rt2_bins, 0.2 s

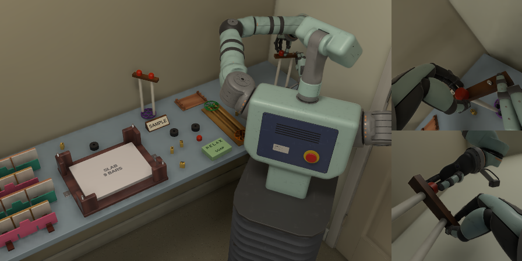R 616 122 198, 90 45 0, 0 0 100, 2, tips 13 28 104, 13 47 106, 5 38 53. L 579 184 222, 0 0 -100, -62 -78 0, 25, tips 13 -20 105, 20 -58 106, 6 -58 105. Base. Camera -1104 -79 1221, 70 28 -66, 37 -93 0

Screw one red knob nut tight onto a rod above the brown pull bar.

0 128 128 128 128 128 128 255 128 128 128 128 128 128 128 128 128 128 128 128 128 128 126 193 128 130 128 128 126 128 128 125 128 128 128 128
